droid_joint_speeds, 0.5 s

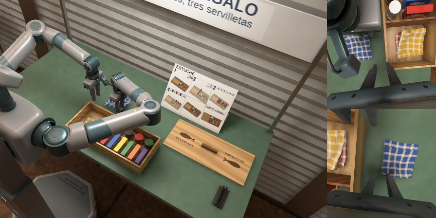R joints 92 40 -101 109 87 -80 -21, 575 -191 43, 1 1 -100, 100 1 1, 34. L joints 106 8 -105 102 103 -75 4, 518 -59 128, -1 0 -100, -100 -7 1, 34. Torso joints 694. Base. Camera -308 -882 1390, 59 26 -77, 49 -87 8

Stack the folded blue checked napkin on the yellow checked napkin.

[0.00, 0.00, 0.00, 0.00, 0.00, 0.00, 0.00, 0.74, -0.14, -0.06, -0.08, -0.26, -0.08, 0.05, -0.26, 0.73, -0.001, 0.000, 0.000, 0.000]
